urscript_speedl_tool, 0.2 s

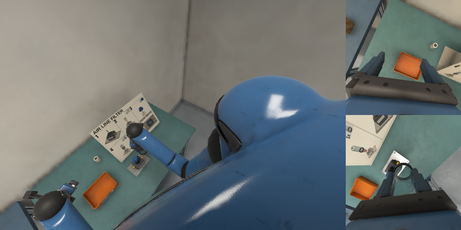R -185 739 299, -3 100 1, 98 3 19, 48. L -483 676 54, -46 87 18, 36 0 93, 94. Base. Camera 1763, 0 80 60, 100 0 0

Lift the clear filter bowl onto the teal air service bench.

speedl(in_tool([0.073, 0.123, 0.030, -0.07, -0.04, 1.80]), a=5) # right
rq_move(150) # right
speedl(in_tool([0.000, 0.000, 0.000, 0.00, 0.00, 0.00]), a=5) # left
rq_move(0) # left
set_base([0.000, 0.000, 0.00])
